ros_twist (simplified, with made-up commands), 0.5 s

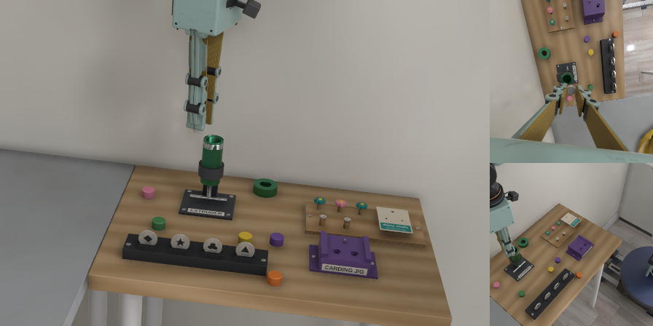R 757 -450 193, 0 0 -100, 29 96 0, 24. Camera 642 822 734, 2 -90 -44, -99 -7 10

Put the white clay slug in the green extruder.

twist: {linear: {x: -0.046, y: -0.015, z: -0.045}, angular: {x: 0.00, y: 0.00, z: 0.00}}
gripper: {position: 0.022}
